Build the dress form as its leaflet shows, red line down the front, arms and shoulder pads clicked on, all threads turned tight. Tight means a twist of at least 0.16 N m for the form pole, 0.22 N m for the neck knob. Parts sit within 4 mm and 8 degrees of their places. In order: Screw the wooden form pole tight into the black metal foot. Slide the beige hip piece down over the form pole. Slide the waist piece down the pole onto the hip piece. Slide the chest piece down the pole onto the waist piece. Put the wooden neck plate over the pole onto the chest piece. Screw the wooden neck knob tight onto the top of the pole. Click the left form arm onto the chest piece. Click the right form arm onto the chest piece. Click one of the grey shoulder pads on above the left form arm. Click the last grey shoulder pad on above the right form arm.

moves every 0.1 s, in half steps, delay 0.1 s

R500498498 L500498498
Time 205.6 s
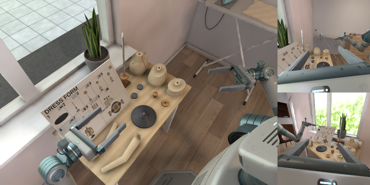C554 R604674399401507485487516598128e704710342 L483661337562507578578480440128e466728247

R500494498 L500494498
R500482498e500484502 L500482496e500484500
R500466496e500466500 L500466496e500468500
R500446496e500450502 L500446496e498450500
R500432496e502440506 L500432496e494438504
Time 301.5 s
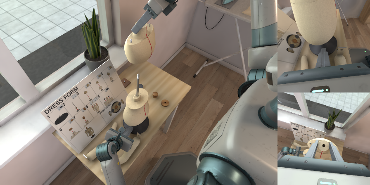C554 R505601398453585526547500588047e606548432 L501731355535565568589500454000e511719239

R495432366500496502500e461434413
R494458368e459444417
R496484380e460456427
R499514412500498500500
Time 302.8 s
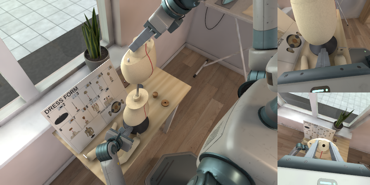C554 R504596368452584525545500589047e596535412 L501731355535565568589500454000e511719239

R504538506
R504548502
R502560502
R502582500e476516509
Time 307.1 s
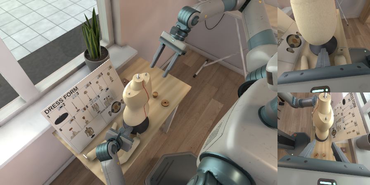C554 R532663398462584461428500570070e634603461 L501731355535565568589500454000e511719239

R546638550496432504500e498574506
R548636552496434504497 Le504504504
R548636550494434504500
R548636546494432502500
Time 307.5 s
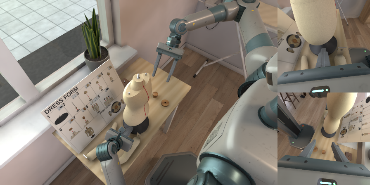C554 R538685406477582447408500540070e635616462 L501731355535565568589500454000e511720239

R551638536494430502500
R549636524494432502500
R542622501496440500500
R535604481496450500500
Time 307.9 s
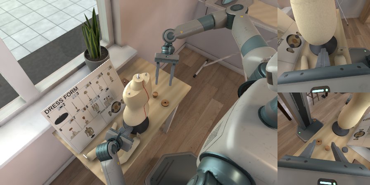C554 R546707413498579439400500504067e628627462 L501731355535565567589500454000e511719239

R523578469498466500500
R515558468
R507534478
hold
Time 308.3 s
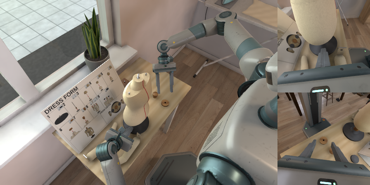C554 R550721409512578438402500482067e620635462 L501731355535565567589500454000e511719239

R500504494
hold
hold
hold
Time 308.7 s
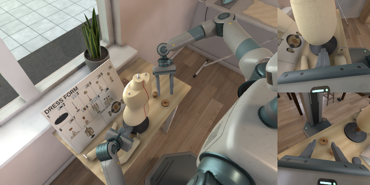C554 R551723408512578438402500481067e619636461 L501731355535565568589500454000e511719239

R500514488
R501528474
R503546460e480522495
R503552456
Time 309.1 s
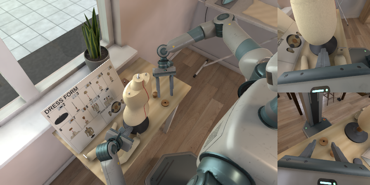C554 R551725407512578439402500481067e619637461 L501731355535565568589500454000e511719239

R505548460
R505540468
R505524478
hold
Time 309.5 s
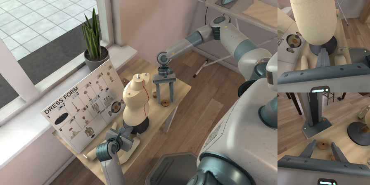C554 R552733400512578438402500481067e616641460 L501731355535565568589500454000e511719239

hold
R500500498
hold
R500500500500500500460
R500500500500500500460
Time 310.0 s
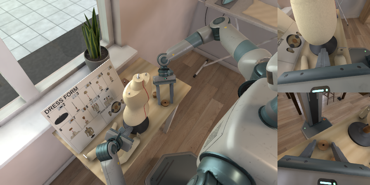C554 R552734399512578438402500481067e616642460 L501731355535565568589500454000e511719239

R500498500500500500460
R500498498500500500490
R500498498500500500490
R500500500500500500490
R500500500
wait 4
R500474498
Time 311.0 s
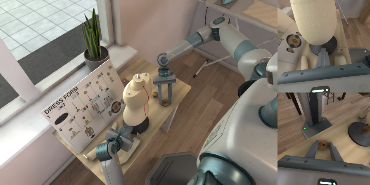C554 R552734399512578438402500481046e616642460 L501731355535565568589500454000e511719239

R498446498500504500500
R490406494502516500500
R482380487500530500500e546440510
R473364479500542500500e556428510
